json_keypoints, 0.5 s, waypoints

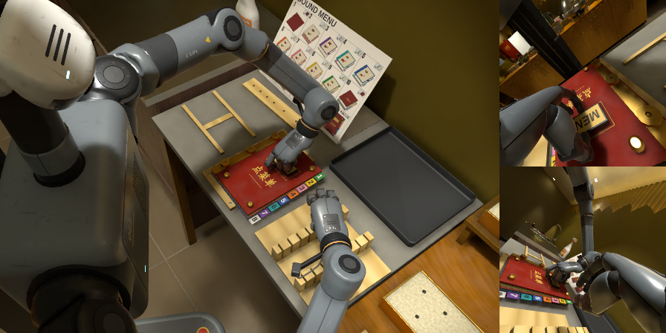R 482 137 152, 5 64 -77, 5 77 64, 12, tips 17 32 123, 25 61 125, 6 61 124, -14 61 121. L 458 363 39, 2 5 -100, 86 51 4, 21, tips 16 -21 108, 26 -71 109, 6 -45 63, -14 -43 56. Base. Camera 261 -395 1042, 8 61 -79, 99 -13 -1
{"right": {"points": [476.6, 60.1, 244.4, 481.4, 124.4, 142.0, 483.0, 149.1, 162.6], "thumb": [16.8, 32.4, 123.2], "index": [24.8, 61.3, 124.8], "middle": [5.6, 61.0, 124.4], "ring": [-13.9, 61.4, 120.8]}, "left": {"points": [455.3, 357.1, 159.1, 475.5, 373.1, 40.1, 440.4, 352.4, 38.4], "thumb": [16.5, -21.0, 107.7], "index": [26.2, -71.5, 108.8], "middle": [5.6, -45.1, 63.2], "ring": [-13.6, -43.2, 56.0]}, "base": [0.0, 0.0, 0.000]}

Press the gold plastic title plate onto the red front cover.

{"right": {"points": [476.4, 60.0, 244.3, 481.2, 124.4, 141.9, 482.8, 148.9, 162.4], "thumb": [16.9, 32.3, 123.2], "index": [24.6, 61.8, 124.7], "middle": [5.6, 60.3, 124.4], "ring": [-13.4, 60.7, 120.7]}, "left": {"points": [455.6, 357.6, 154.5, 469.3, 369.5, 35.2, 447.4, 356.7, 34.1], "thumb": [18.8, -30.1, 104.9], "index": [25.2, -63.3, 106.3], "ring": [-13.5, -43.3, 56.0]}, "base": [0.0, 0.0, 0.001]}
